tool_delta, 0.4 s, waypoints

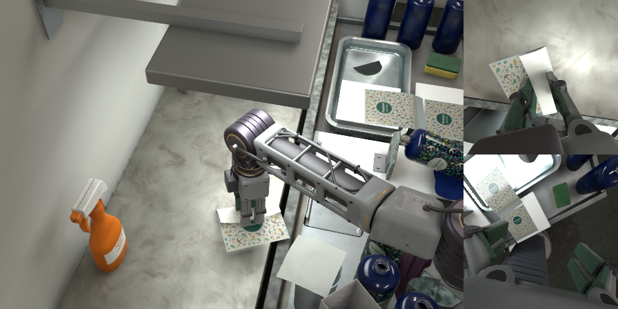R 633 736 1057, 0 100 0, 86 0 51, 112. L 26 912 615, 0 100 -2, -24 2 97, 31. Camera 1032, -1 76 65, 100 1 0

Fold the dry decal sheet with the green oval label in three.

R500500500500500500500 L497490503501499464499
